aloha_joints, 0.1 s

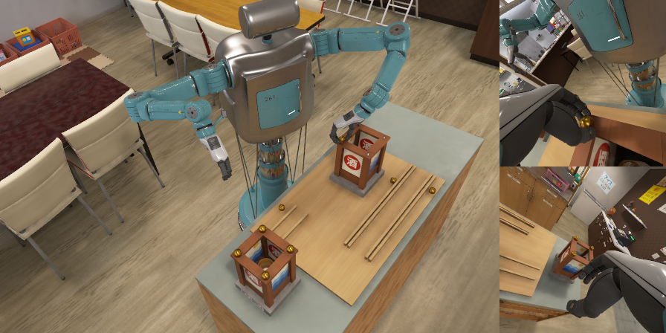R joints 108 89 -89 131 75 -74 44, 400 -361 1156, 0 0 -100, 100 0 0, 46, tips 15 16 124, 21 77 125, 5 77 125. L joints 112 47 -119 109 132 -52 -68, 384 142 1055, 0 0 -100, 30 95 0, 22, tips 16 -28 124, 24 -64 126, 6 -65 125. Torso joints 381. Base. Camera 1280 -565 2101, -65 22 -73, 42 90 -10
[1.947, 0.821, -2.069, 1.895, 2.311, -0.907, -1.184, 0.22, 0.016, -0.028, 0.124, 0.024, -0.064, 0.126, 0.006, -0.065, 0.125, 1.894, 1.560, -1.548, 2.293, 1.315, -1.293, 0.769, 0.48, 0.015, 0.016, 0.124, 0.021, 0.077, 0.125, 0.005, 0.077, 0.125, 0.381, 0.000, 0.000, 0.000]

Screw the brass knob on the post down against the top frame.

[1.872, 0.684, -1.988, 1.718, 2.384, -1.207, -1.572, 0.05, 0.015, -0.035, 0.123, 0.023, -0.060, 0.124, 0.006, -0.061, 0.124, 1.894, 1.561, -1.547, 2.294, 1.315, -1.293, 0.768, 0.48, 0.015, 0.016, 0.124, 0.021, 0.077, 0.125, 0.005, 0.077, 0.125, 0.381, 0.000, 0.000, 0.000]
